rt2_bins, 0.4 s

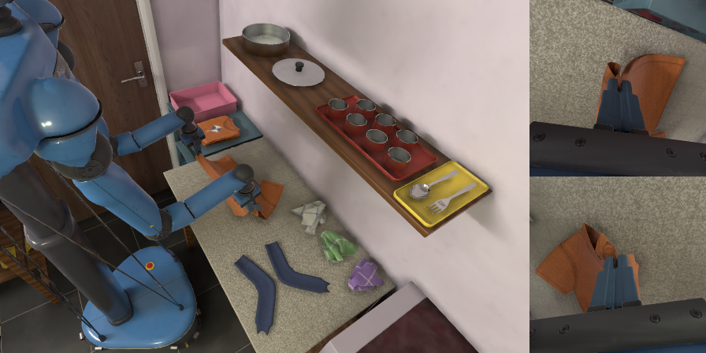R 524 -176 147, 16 3 -99, -98 -14 -16, 3. L 469 214 146, 16 2 -99, 98 14 16, 4. Base. Camera 138 -785 1147, 39 54 -75, 85 -52 7

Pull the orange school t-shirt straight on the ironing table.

0 113 126 117 129 114 128 249 113 126 117 130 113 128 255 128 128 128
